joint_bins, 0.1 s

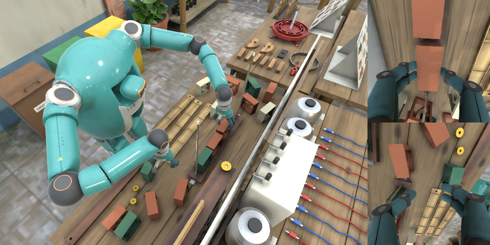R joints 73 67 -69 118 -91 80 58, 379 -197 207, -4 8 -100, -99 -13 3, 50, tips 0 -34 145, 12 33 146, -12 33 146. L joints 77 42 -77 77 -104 74 -140, 552 161 126, 12 3 -99, -97 21 -11, 38, tips 0 28 145, 12 -27 146, -12 -27 146. Torso joints 485. Base. Camera 636 -539 1049, -25 55 -80, 92 39 -3

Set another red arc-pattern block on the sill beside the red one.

128 128 128 128 128 128 128 101 128 128 128 128 128 128 128 128 128 130 123 127 119 131 132 123 48 128 128 128 128 128 128 128 128 128 128 128 128 128
